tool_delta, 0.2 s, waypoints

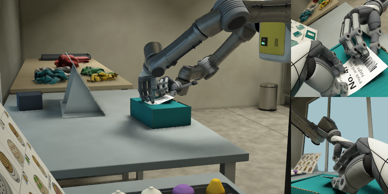R 95 293 1679, -11 43 -90, -63 -73 -27, 16, tips 16 34 134, 25 66 135, 6 66 135, -12 67 131. L 24 306 1638, 7 100 5, 36 2 -93, 23, tips 15 -31 134, 24 -70 135, 7 -70 135, -12 -71 131. Base. Camera 1182, 0 18 98, 100 0 0

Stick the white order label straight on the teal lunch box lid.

R507493485506499494499t500502500i500499500m500499500r500498500 L499501505500500500503t500501500m499496502r500499500 B500500500
